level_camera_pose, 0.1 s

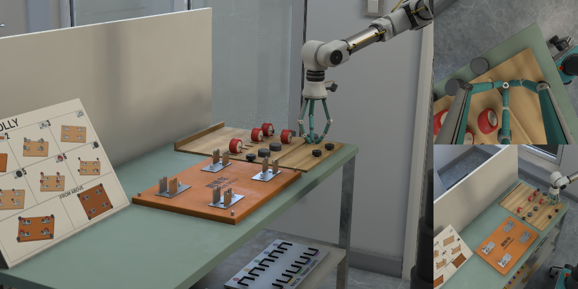R 322 615 2221, 0 100 0, 2 0 -100, 14, tips 0 -13 200, 12 7 199, -12 7 199. Base. Camera 636, 0 27 96, 100 0 0
R581654805500600500502500400014t500500500i500500500m500500500 B500500500

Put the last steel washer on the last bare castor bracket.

R581655805500600500502500400006t500505500i496497500m504498500
